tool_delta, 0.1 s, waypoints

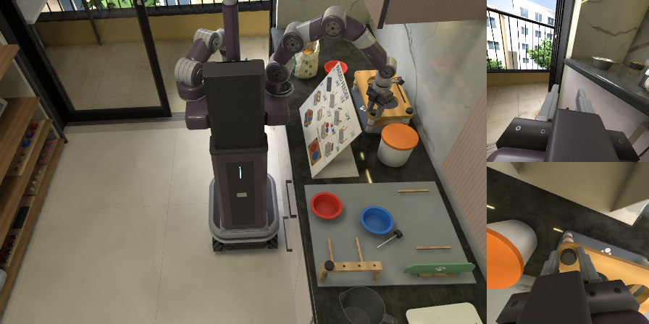R 513 1132 1208, 0 100 0, -53 0 85, 38. L -15 1271 1791, 46 -1 89, 89 0 -46, 36. Base. Camera 1260, -3 77 64, 100 4 0

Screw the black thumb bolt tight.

R498501500500499456500 L500500500500500499500 B500500500
